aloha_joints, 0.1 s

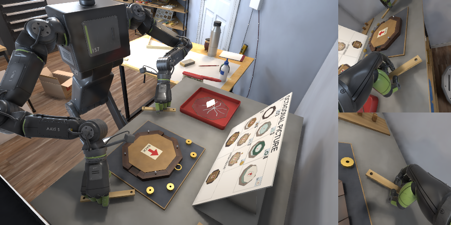R joints 44 48 -51 95 25 -82 75, 546 -343 25, 0 0 -100, 79 -62 0, 7, tips 18 29 107, 18 58 108, 6 44 64, -10 42 58, -22 41 53. L joints 40 48 -67 128 41 -61 24, 358 82 24, 0 0 -100, -64 77 0, 6, tips 17 -32 106, 18 -61 108, 7 -45 65, -10 -42 57, -22 -41 52. Torso joints 461. Base. Camera 879 -453 632, -50 59 -64, 74 67 4
[0.702, 0.844, -1.169, 2.233, 0.716, -1.064, 0.413, 0.06, 0.017, -0.032, 0.106, 0.018, -0.061, 0.108, 0.007, -0.045, 0.065, -0.010, -0.042, 0.057, -0.022, -0.041, 0.052, 0.761, 0.839, -0.897, 1.651, 0.440, -1.436, 1.316, 0.07, 0.018, 0.029, 0.107, 0.018, 0.058, 0.108, 0.006, 0.044, 0.064, -0.010, 0.042, 0.058, -0.022, 0.041, 0.053, 0.461, 0.000, 0.000, 0.000]

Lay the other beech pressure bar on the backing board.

[0.732, 0.825, -1.146, 2.243, 0.731, -1.119, 0.452, 0.00, 0.017, -0.034, 0.105, 0.019, -0.056, 0.106, 0.007, -0.045, 0.065, -0.011, -0.042, 0.057, -0.021, -0.040, 0.053, 0.772, 0.857, -0.887, 1.690, 0.465, -1.456, 1.293, 0.00, 0.017, 0.031, 0.105, 0.019, 0.054, 0.106, 0.006, 0.044, 0.064, -0.010, 0.042, 0.058, -0.021, 0.040, 0.053, 0.461, 0.000, 0.000, 0.000]
